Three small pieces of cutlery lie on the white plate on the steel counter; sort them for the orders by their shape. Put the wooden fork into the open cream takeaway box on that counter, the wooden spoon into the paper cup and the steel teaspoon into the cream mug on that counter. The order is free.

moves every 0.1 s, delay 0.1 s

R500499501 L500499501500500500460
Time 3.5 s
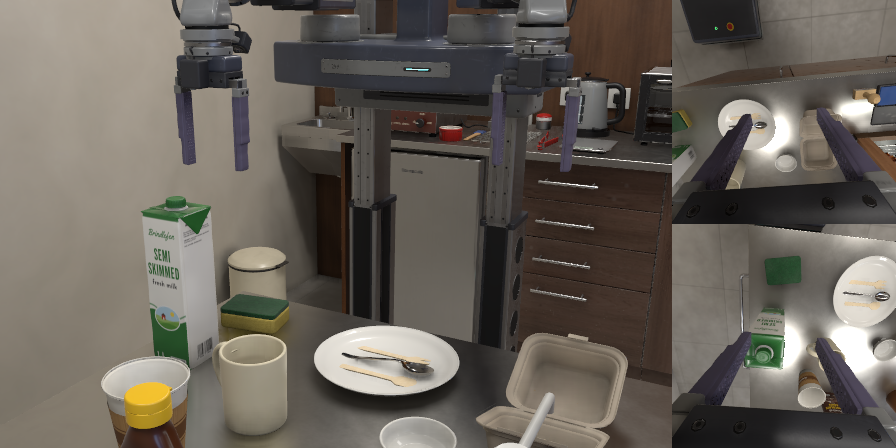C517 R456551487500600500587500450080e462488511 L563551482500600500587500450080e564488507

R497499503 L496499500499497500460
R492499506 L490499498497493499460
R486499509 L485499497496488499500
R483499512 L482498496495485499460
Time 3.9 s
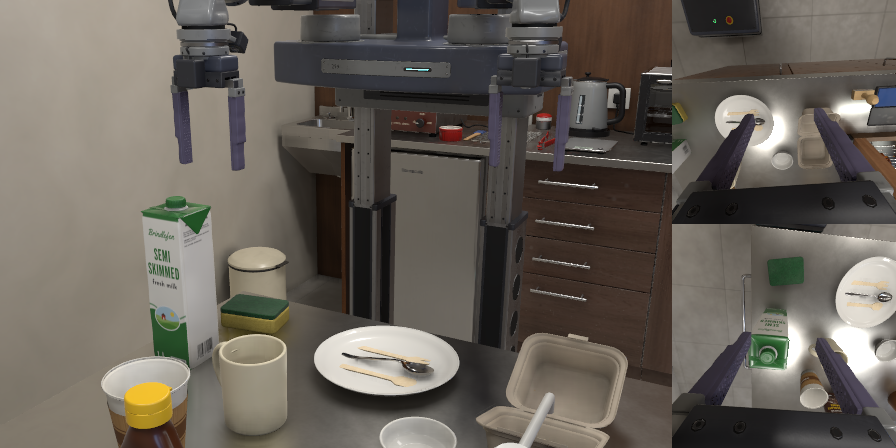C517 R454551488500600500587500450080e461488512 L560551481501600498590498457069e562488507

R481499514 L480498495493484498460
R481499514 L479498495493483498468
R481499513 L479497495494483498500
R482499513 L479497495494483499500
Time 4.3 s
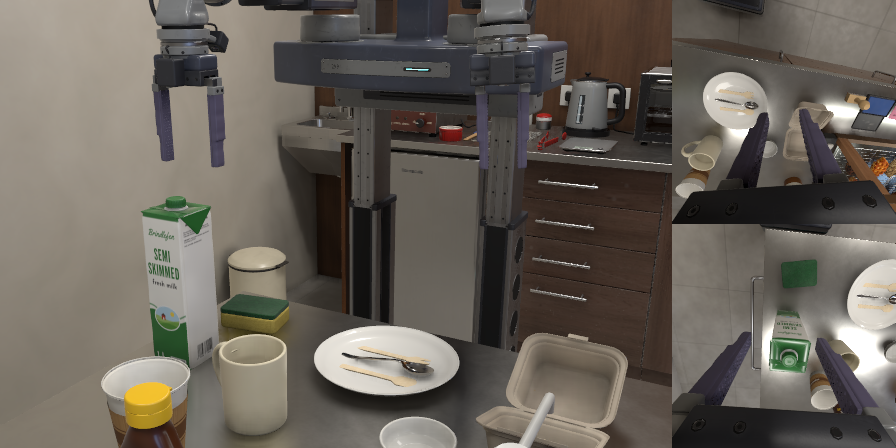C517 R447551493500600500587500450080e454488517 L553550479505599490597493477037e554488510

R481499513 L479497495493483499500
R481499514 L480496495493483499500
R481499514 L480496495494483498500
R482499513 L480496496494483498500
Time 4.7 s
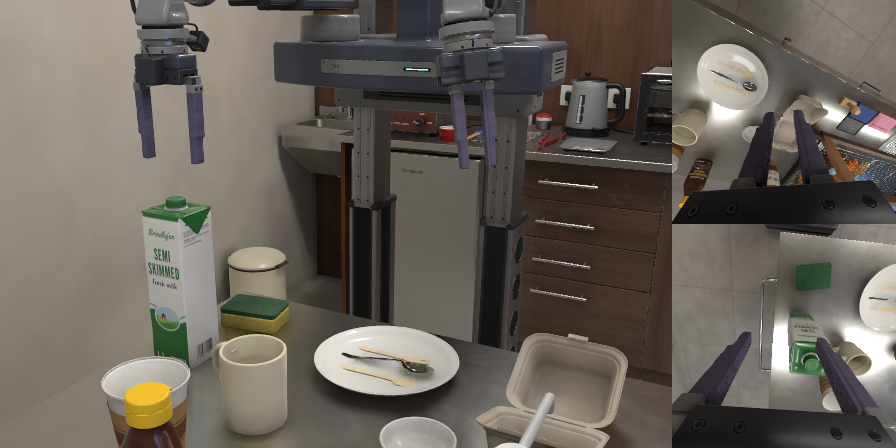C517 R438551499500600500587500450080e448488522 L543549476511598482599490506023e544488512

R481499513 L480496496494483499500
R481499513 L481496496494483499500
R482499513 L480495495494483498500
R482499513 L480495496494483498500
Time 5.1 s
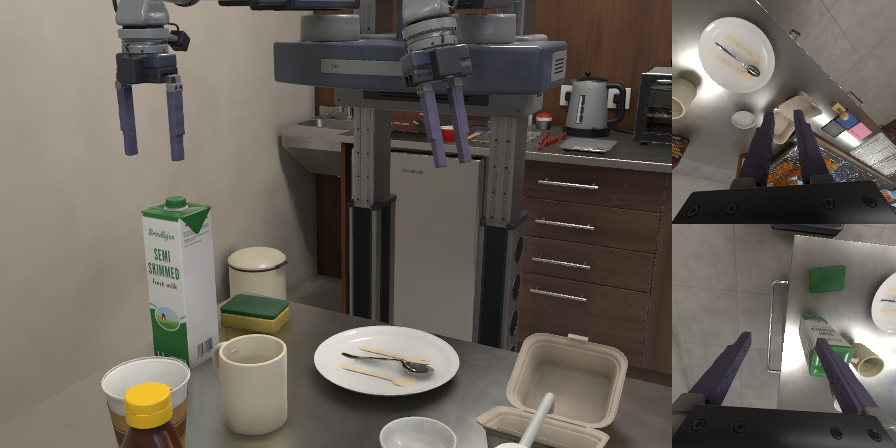C517 R430551504500600500587500450080e441488527 L535548474519595477594489532023e534488512

R482499513 L480495496494483499500
R481499514 L481495496493484499500
R482499514 L481494496493484498500
R482499513 L481494496494483498500
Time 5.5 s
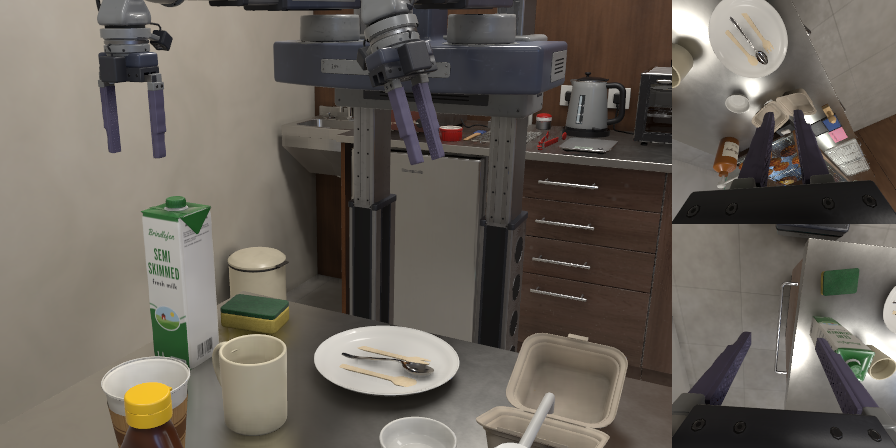C517 R423551509500600500587500450080e435488531 L527546472526593474585491553023e522488511

R482499513 L480495496494483499500
R481499513 L481495496494483499500
R482499513 L481494497494483498500
R482499513 L481494497494483498500
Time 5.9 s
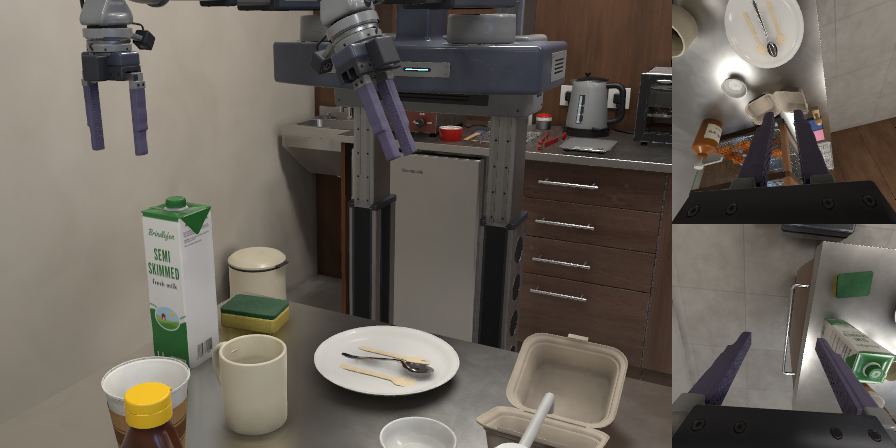C517 R414551515500600500587500450080e428488536 L518544470537589474566495575023e510488508

R485499511 L483495497495486499500
R488499509 L488496498496489499500
R494499505 L494497499497494499500
L498498500499498500500
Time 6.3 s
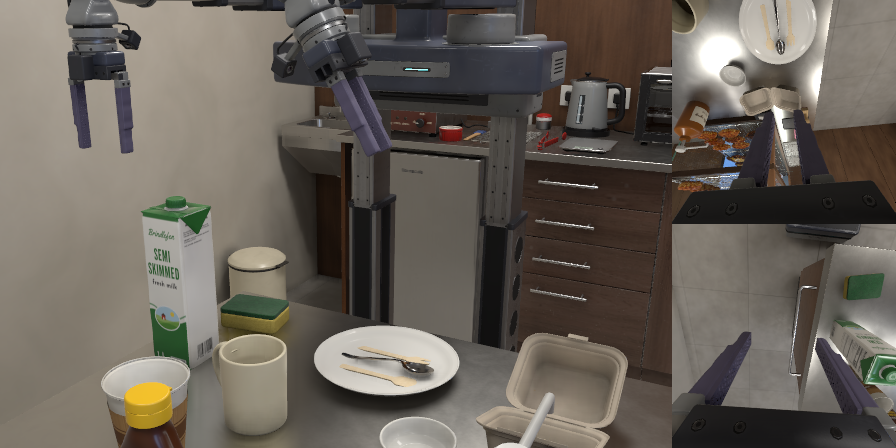C517 R408551520500600500587500450080e422488540 L511542469543587475550500587023e499488505

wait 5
L501499501
hold
hold
L501499500
R500500501 L501500500
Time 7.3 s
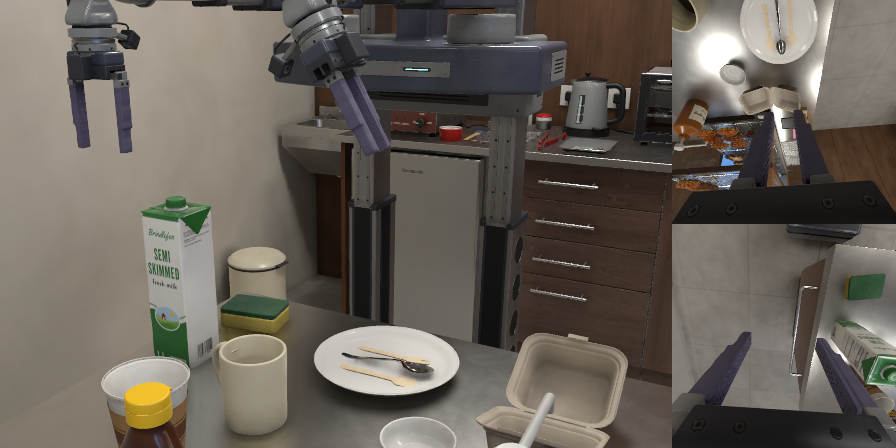C517 R408551520500600500587500450080e422488540 L511542469543587475550500587023e499488505

R500504501e500505501 L501504500e500505500
R501509501e500510501 L500509501e499510500
R501514500e500515500 L500514501e499515500
R500518500e500519500 L500518500e500519500
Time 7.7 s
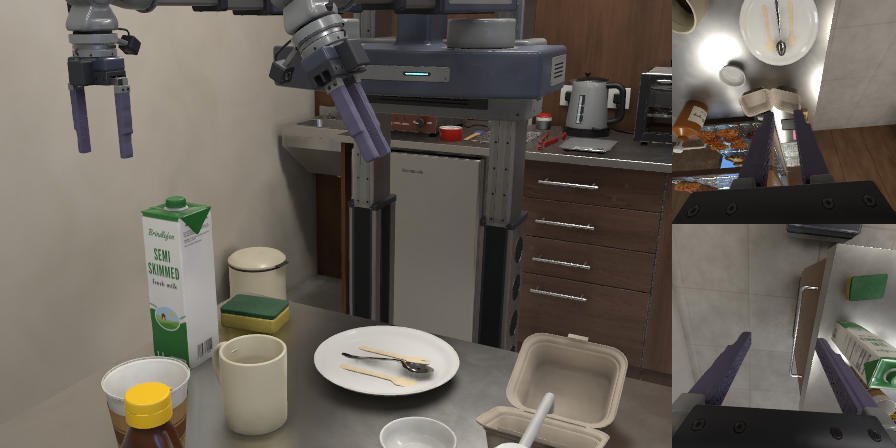C517 R408554520500600500587500450080e422490540 L511545469543587475550500587023e499490505

R500522500e500521500 L501522500e501521499
R500526501e500523500 L501526500e502523499
R501528501e500522500 L500528501e503522498
R501529501e500522500 L500528501e502522499
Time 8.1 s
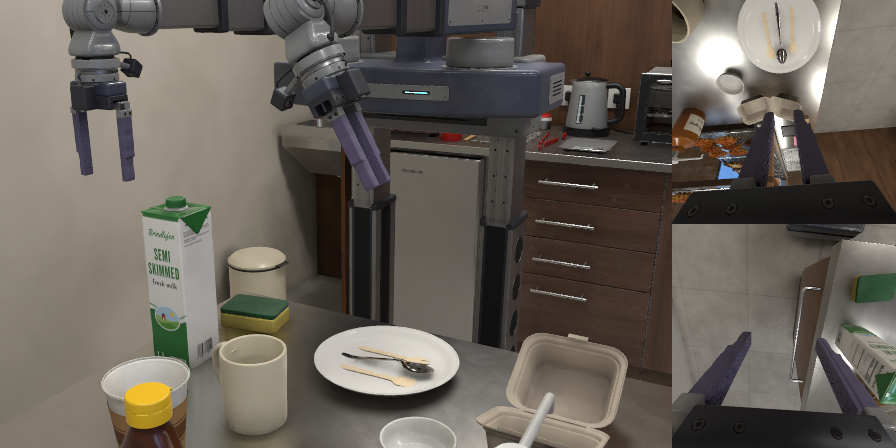C517 R408563520500600500587500450080e422499540 L511555469543587476550500587023e499499505

R500528500e500522500 L500526501e500522500
R500529500e500522500 L500526500e500522499
R500529500e500522500 L500526500e500522499
R501528501e500522500 L501526500e500522500
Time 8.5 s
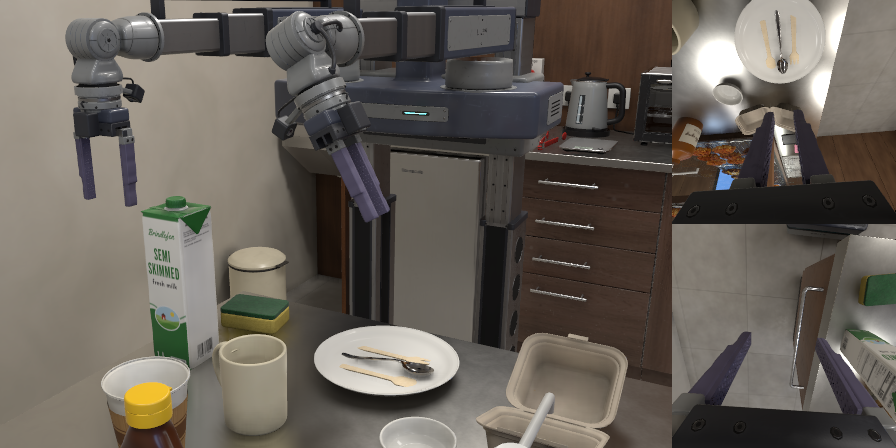C517 R408573520500600500587500450080e422509540 L511565469542588476550500587023e499509505

R501528501e500522500 L501525501e500522500
R500528500e500522500 L500525501e500522500
R500527500e500522500 L500525501e500522500
R500527500e500522500 L500525500e500522499
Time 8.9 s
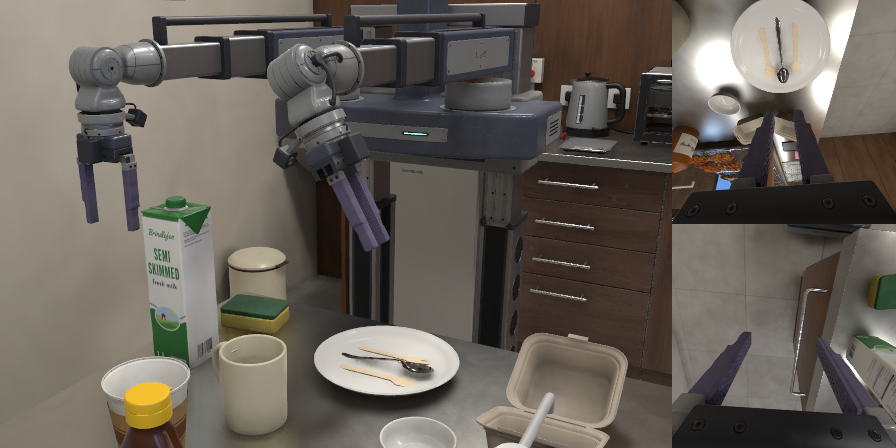C517 R408583520500600500587500450080e422519540 L511575469542587476550500587023e499519505

R501529501e500522500 L501527500e501522499
R501528501e500522500 L501526500e500522499
R500528500e500522500 L500525501e500522500
R500528500e500522500 L500525501e500522500
